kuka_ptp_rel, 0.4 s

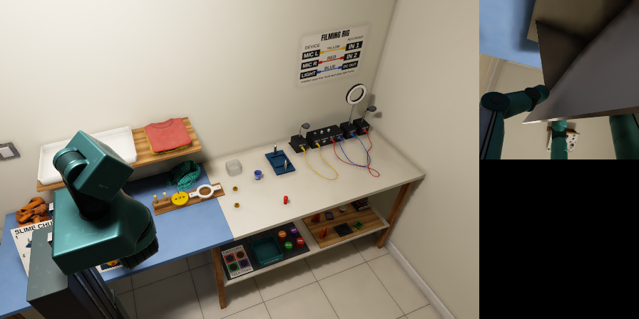R joints -110 42 66 17 -68 -139, -243 511 1046, -65 -17 -74, -4 -97 26, 27, tips 0 -22 153, 19 11 153, -18 10 153. Torso joints 788. Base. Camera 181 -584 2196, 25 69 -68, 93 -36 -2

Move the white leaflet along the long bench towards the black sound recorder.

GRIP(10.7)
SET_thumb({thumb_x 0.0, thumb_y 6.0, thumb_z 0.0})
SET_index({index_x -5.1, index_y -3.4, index_z -0.3})
SET_middle({middle_x 5.5, middle_y -3.2, middle_z 0.1})
